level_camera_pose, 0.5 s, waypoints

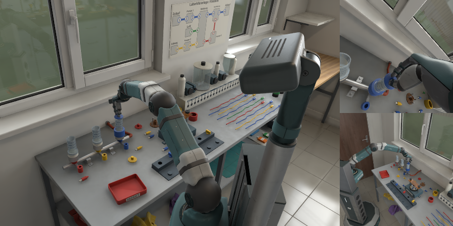R -235 809 1275, 0 100 0, -49 0 87, 8, tips 16 34 124, 21 56 125, 4 57 125. Base. Camera 1025, 3 53 85, 100 -5 0
R441702569500600500451500587008t500500500i500500500m500500500 B500500500

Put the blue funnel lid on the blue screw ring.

R441705569500600500451500587000t502512496i499492497m500497499
